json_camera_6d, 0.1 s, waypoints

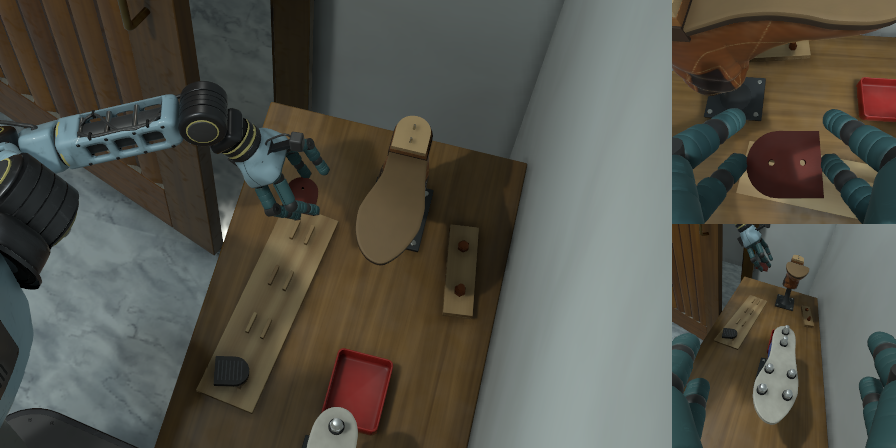R -101 437 1224, 22 -66 72, 96 2 -27, 112, tips 19 -66 131, 19 66 131, -19 66 131, -19 -66 131. L -42 -50 1667, 63 46 63, -20 88 -44, 52, tips 19 34 131, 19 -34 131, -19 -35 131, -19 35 131. Base. Camera 1706, 3 -43 -90
{"right": {"position": [-0.101, 0.437, 1.224], "rotation": [-0.159, -0.754, -0.637, 0.963, 0.024, -0.269], "gripper": 0.112, "thumb": [0.019, -0.066, 0.131], "index": [0.019, 0.066, 0.131], "middle": [-0.019, 0.066, 0.131], "ring": [-0.019, -0.066, 0.131]}, "left": {"position": [-0.042, -0.050, 1.667], "rotation": [0.751, -0.152, -0.643, -0.198, 0.877, -0.438], "gripper": 0.052, "thumb": [0.019, 0.034, 0.131], "index": [0.019, -0.034, 0.131], "middle": [-0.019, -0.035, 0.131], "ring": [-0.019, 0.035, 0.131]}, "base": [0.000, 0.000, 0.000]}

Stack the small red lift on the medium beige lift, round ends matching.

{"right": {"position": [-0.101, 0.437, 1.224], "rotation": [-0.160, -0.754, -0.637, 0.963, 0.023, -0.269], "gripper": 0.112, "thumb": [0.019, -0.066, 0.131], "index": [0.019, 0.066, 0.131], "middle": [-0.019, 0.066, 0.131], "ring": [-0.019, -0.066, 0.131]}, "left": {"position": [-0.007, -0.116, 1.652], "rotation": [0.754, -0.183, -0.631, -0.150, 0.887, -0.436], "gripper": 0.053, "thumb": [0.019, 0.034, 0.131], "index": [0.019, -0.035, 0.131], "middle": [-0.019, -0.032, 0.130], "ring": [-0.019, 0.033, 0.131]}, "base": [0.000, 0.000, 0.000]}
